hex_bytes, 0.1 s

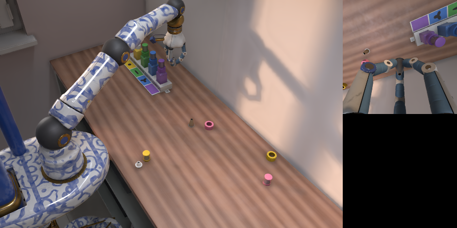R 16 886 1277, -2 100 0, 33 0 94, 14, tips 0 -15 145, 13 7 146, -13 8 146. Base. Camera 1110, 0 69 73, 100 -1 0

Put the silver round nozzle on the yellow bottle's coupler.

800800800800800800FFF80080080080080080080080080080392C801
